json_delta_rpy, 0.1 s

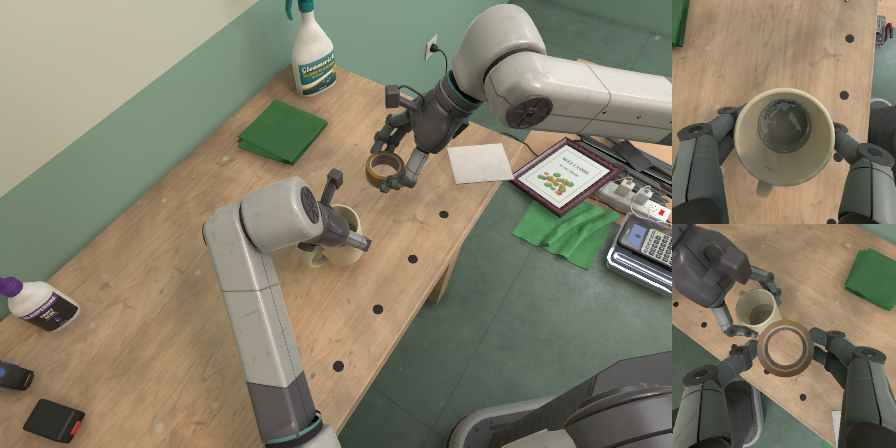R 510 350 207, 8 54 -84, 99 -14 0, 52, tips 0 -34 145, 12 34 146, -12 36 146. L 477 435 99, 38 -29 -88, -64 -77 -2, 69, tips 0 45 145, 12 -40 147, -12 -43 147. Camera 94 457 726, 54 -2 -84, -16 -99 -7

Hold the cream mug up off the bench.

{"right": {"grip": 0.30}, "left": {"position": {"x": -1.4, "y": 3.0, "z": -8.4}, "rotation": {"roll": 1.1, "pitch": 1.6, "yaw": 0.4}, "grip": 0.43}}
